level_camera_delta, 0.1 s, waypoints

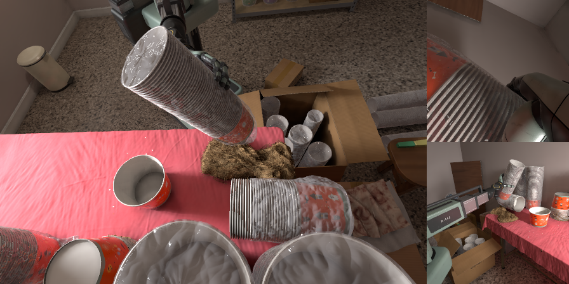R -83 380 333, -9 8 -99, 88 -47 -12, 96, tips 16 -16 121, 22 115 117, 5 115 120, -12 115 117. Camera 1450, -12 87 48, 99 13 0

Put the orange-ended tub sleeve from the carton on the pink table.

R400476459493509523500t496536504i499486505m499488502r499495502
